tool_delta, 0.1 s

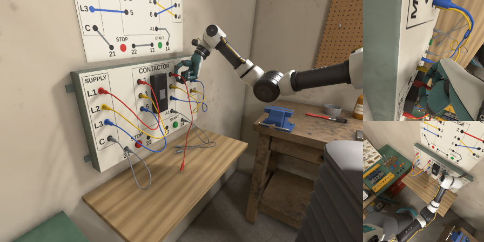R -33 168 859, -88 24 -41, 17 97 20, 1, tips 18 34 106, 19 56 108, 6 45 63, -10 43 56, -22 42 50. Base. Camera 549, -1 41 91, 100 2 0

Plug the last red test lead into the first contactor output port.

R506500503500500500499t501508497i502492495m500500501r500500500l501499501 B500500500
